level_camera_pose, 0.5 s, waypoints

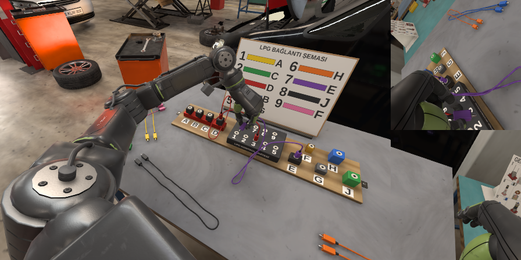R 607 341 11, -11 98 14, 78 -1 62, 96, tips 15 -12 123, 21 106 124, 4 106 125, -13 107 122, -28 104 102. L 163 409 431, 8 99 11, -80 0 60, 1, tips 14 -35 124, 17 -59 126, 7 -45 62, -10 -43 56, -22 -42 51. Base. Head 42 45. Camera 1377, 0 71 70, 100 0 0
R652585253489598514578499562096t500500500i500500500m500500500r500500500l500500500 L541602358508599511420500560001t500500500i500500500m500500500r500500500l500500500 B500500500 E500500

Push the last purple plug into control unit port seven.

L552599369529587539419500559000t502484495i502516494l501501501 E499500
